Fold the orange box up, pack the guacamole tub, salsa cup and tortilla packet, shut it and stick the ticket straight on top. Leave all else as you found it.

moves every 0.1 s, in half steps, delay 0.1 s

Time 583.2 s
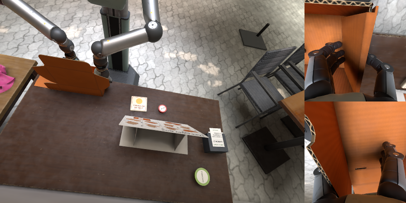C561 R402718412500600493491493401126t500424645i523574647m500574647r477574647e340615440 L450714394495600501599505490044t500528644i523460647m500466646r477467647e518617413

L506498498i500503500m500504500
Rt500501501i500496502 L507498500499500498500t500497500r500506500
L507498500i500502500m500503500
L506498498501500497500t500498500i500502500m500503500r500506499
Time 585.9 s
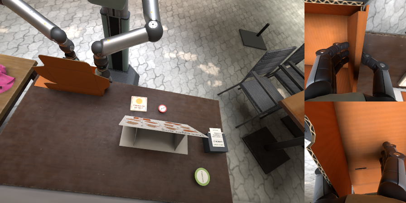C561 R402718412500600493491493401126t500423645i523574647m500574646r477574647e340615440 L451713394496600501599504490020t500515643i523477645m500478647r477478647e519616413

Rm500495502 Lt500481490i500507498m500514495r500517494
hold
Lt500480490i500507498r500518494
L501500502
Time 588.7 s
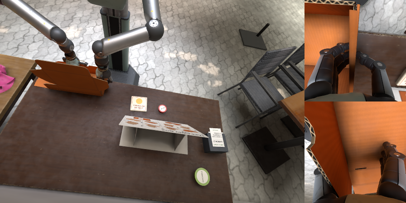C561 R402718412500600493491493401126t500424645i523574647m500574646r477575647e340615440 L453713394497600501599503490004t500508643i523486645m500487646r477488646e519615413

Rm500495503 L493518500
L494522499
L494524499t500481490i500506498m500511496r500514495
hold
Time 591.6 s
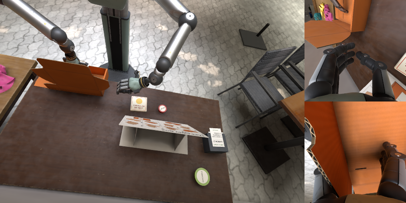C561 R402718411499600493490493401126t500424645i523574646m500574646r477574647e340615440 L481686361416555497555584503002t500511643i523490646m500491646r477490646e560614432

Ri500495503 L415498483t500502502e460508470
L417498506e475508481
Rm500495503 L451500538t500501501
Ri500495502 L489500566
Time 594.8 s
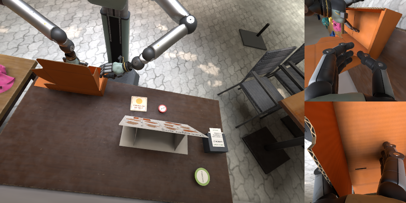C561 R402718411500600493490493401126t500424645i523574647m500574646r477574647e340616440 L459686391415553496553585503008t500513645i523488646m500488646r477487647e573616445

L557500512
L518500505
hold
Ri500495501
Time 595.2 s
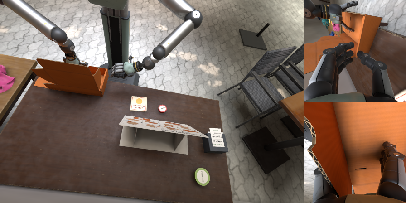C561 R402718411500600493490493401126t500424645i523574647m500574646r477574647e340616440 L470686393415553496552585503008t500513645i523488646m500488646r477487647e576614449

hold
Rr500494502
hold
Rt500500499i500495502m500494503
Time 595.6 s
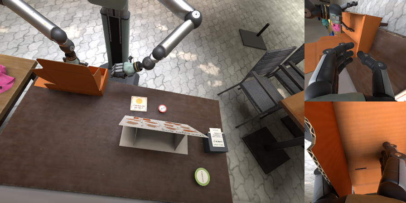C561 R402718411499600493490493401126t500424645i523574646m500574646r477574646e340616440 L470686393415553496553585503008t500513645i523488646m500488646r477487647e576614449

hold
Ri500495503 L497498499
hold
L497500499
R496506508519488499500 L495500506499500496500t500504500i500496500m500496500r500497499
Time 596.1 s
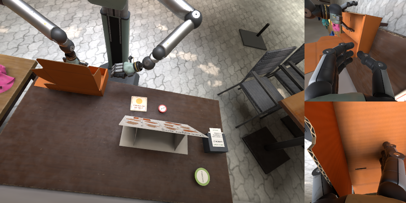C561 R402718411499600493490493401126t500424644i523574647m500574647r477574647e340616440 L470686393415553496553585503008t500513645i523488646m500488646r477487647e576614449

R495476511526470499500t500500501 L490500517498498487500t500507500i500492500m500493500r500494499
R501444512526454502500e520452479 L488498525499496481500t500510500i500490500m500490500r500490500
R502418511516444501500i500498501m500497501r500499501e519418478 L487494531498498480500t500512500i500489501m500489501r500489501
R502408511507440500500i500503499m500503499r500504499e514400485 L486496532498498480500t500512500i500488501m500488501r500488501e494486487
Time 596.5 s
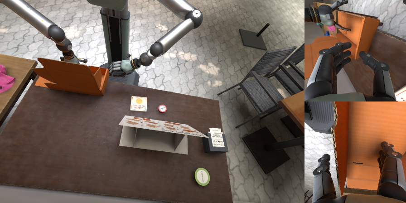C561 R402708413499600505521505402126t500424645i523570649m500569649r477569648e342605437 L467686397422562495562578503026t500522645i523479646m500479646r477479647e577612449

R500408507503440501500i500504498m500505498e514400493 L483498531498498480500t500512500i500488500m500488500r500488500e491484484
R484424501503442501500r500503498e508406502 L478498525498498480500t500512500i500488500m500488500r500488500
R459448494503446501500r500502499e489430515 L475500520498498480500t500513500i500488500m500489500r500488500
R441468485502450499500m500501499e477460523 L471500515498498480500t500513500i500488500m500489500r500489500
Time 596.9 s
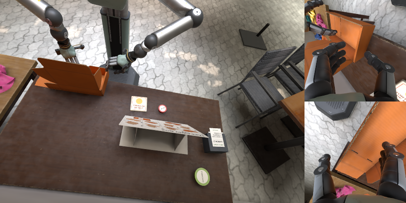C561 R398691413496600504561506421126t500424645i523574647m500574647r477573647e342586438 L464686403432573492573568503054t500536645i523464647m500464647r477464647e574610445

R433482481502450499500 L469500512498498480500t500513500i500489500m500488500r500489500
R434488475500450500500 L468498510498498482500t500512500i500489500m500488500r500488500
R436494471500448500500 L467500508498496482500t500512500i500489500m500488500r500488500
R435498469500448500500 L467500506498496480500t500512500i500488500m500489500r500488500
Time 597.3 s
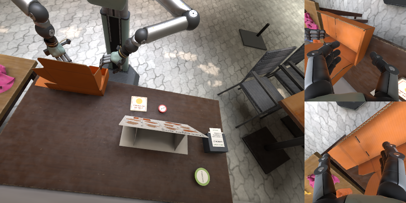C561 R384689407495600503586506450126t500424645i523574647m500574647r477574647e335581444 L457686404444582490582557504082t500550645i523451647m500450647r477450647e566609436

R438502470500448500500 L470500502498498480500t500514499i500488499m500489499r500489499
R440510469498450501500 L468500500498498480500t500513499i500488499m500489499r500489499
R445522470498452501500 L467500501498498480500t500513500i500489500m500488500r500489500
R459540475498464501500 L468500503498498480500t500512500i500491501r500491501
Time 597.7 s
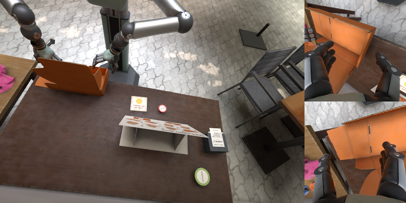C561 R371691400494600501599506485126t500424645i523574647m500574647r477574647e332582447 L451687404457589488590544504112t500565645i523435647m500436647r477436647e553607425

R474556484500482500500e502546489 L470500502499498481500t500509501i500491500m500494501r500491500
R489566488e504560485 L470502502499496481500m500494500r500494500
R497568492498500501500e510556483 L468502500498496480500t500504500
R499566496 L470500502498498480500i500499500
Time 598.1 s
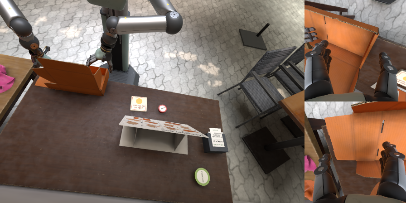C561 R367705397494600501600506493126t500424645i523574647m500574647r477574647e332592444 L444687403471595486595530506126t500574646i523427647m500427647r477426647e536603416

R500566500 L471502503498498480500m500499500
R501552502e507546493 L470502502498498480500e414476474
R502536503e505540497 L470506502499498481500e411462484
R502520503e503526498 L471508500498498480500e409460488
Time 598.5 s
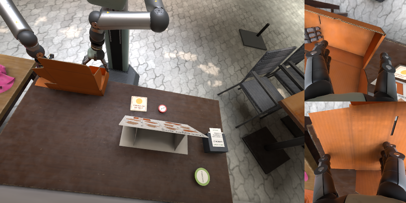C561 R367716396495600500600505493126t500424645i523574646m500574646r477574647e333600443 L438688403486598485599516507126t500576645i523426647m500426647r477426647e517597411

L474512501498498480500e411466494
L476518497499498484500e421478498
L481520494499498491500e445494501
L485522496499500496500e464508501
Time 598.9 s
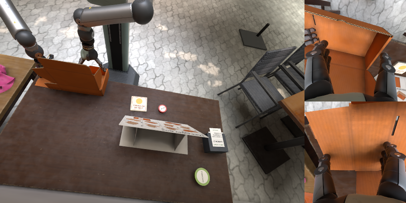C561 R367716396497600500600503493126t500424645i523575646m500575646r477575646e332602444 L432692402498599483600504508126t500576645i523426647m500426647r477426647e501592410

Rr500498500 L489524498e478520500
Ri500498501 L492524498e486518500
Rm500498501 L494526499
L495526496
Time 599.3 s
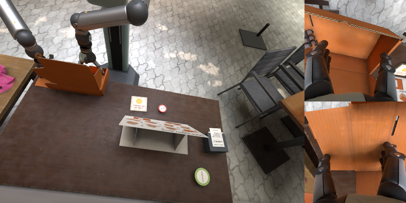C561 R367716396497600500600503493126t500424645i523575646m500574646r477574646e332602444 L430697402499599483600503508126t500576645i523426647m500426647r477426647e497596410

Rr500499501 L498528497
Ri500498501 L498526497
Rr500498501 L498526497
Rr500498501 L498528497
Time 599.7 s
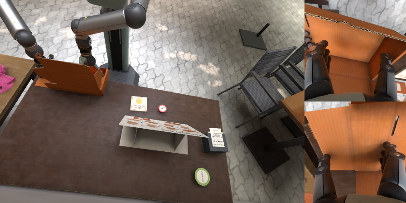C561 R367716396497600500600503493126t500424645i523574646m500574646r477574646e332602444 L429704401499599483600503508126t500576645i523426647m500426647r477426647e495600411

L498528497
L498536497
Ri500498501 L499548498
L500550500
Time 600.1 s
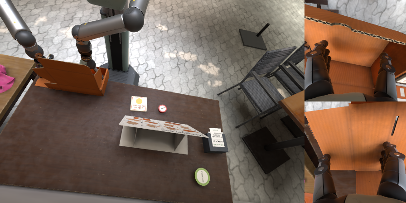C561 R367716396497600500600503493126t500424645i523574646m500574646r477574646e332602444 L428712400499599483600503508126t500576645i523426647m500426647r477426647e493606411

Rr500498501 L501542502
Rm500498501 L503528501
hold
Lt500498500
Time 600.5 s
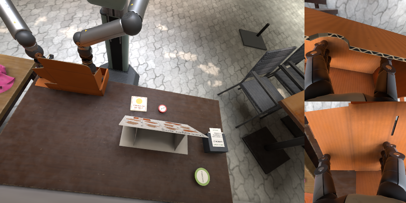C561 R367716396497600499600503493126t500424645i523574646m500574647r477574647e332602444 L428718400499598483600502508126t500577645i523426647m500426647r477426647e492610412

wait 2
L504510502t500497501
L504512502
L504514502t500496502
hold
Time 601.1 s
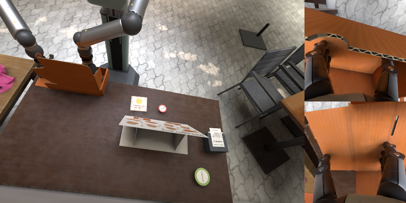C561 R367716396497600499600503493126t500424645i523574647m500574647r477574647e332602444 L428718400499599483600502508126t500578644i523425646m500426647r477426647e492610412

Ri500498501 L504516502t500495503
hold
hold
R502492503t500504500i500496500m500496500r500496500 Lt500494502
R498474504t500507500i500493500m500493500r500493500 Li500501501
